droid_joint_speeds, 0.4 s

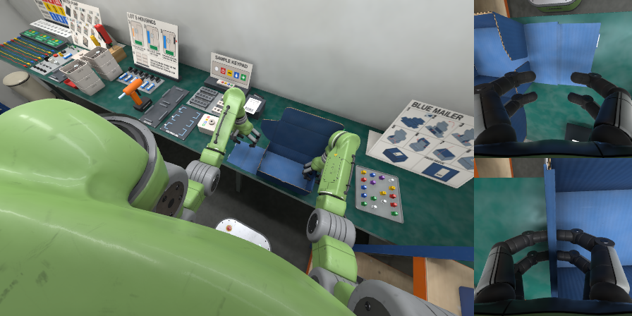R joints -4 1 50 49 125 143 37, 496 -162 42, -18 0 -98, -3 100 1, 4, tips 18 -10 130, 18 10 130, -18 10 130, -18 -10 130. L joints 8 -13 66 56 72 -143 -37, 498 189 107, 1 -26 -97, 1 97 -26, 48, tips 18 32 131, 18 -32 131, -18 -32 131, -18 32 131. Torso joints 734. Base. Camera 91 31 762, 42 22 -88, 46 -89 0

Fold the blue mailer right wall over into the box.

[0.32, 0.05, -0.09, 0.00, 0.35, -0.04, -0.23, 1.00, 0.000, 0.000, 0.000, 0.000, 0.000, 0.000, 0.000, 0.000, 0.000, 0.000, 0.000, 0.000, 0.19, 0.10, -0.15, -0.05, 0.02, 0.06, -0.23, 0.62, 0.000, 0.000, 0.000, 0.000, 0.000, 0.000, 0.000, 0.000, 0.000, 0.000, 0.000, 0.000, 0.000, 0.000, 0.000, 0.000]
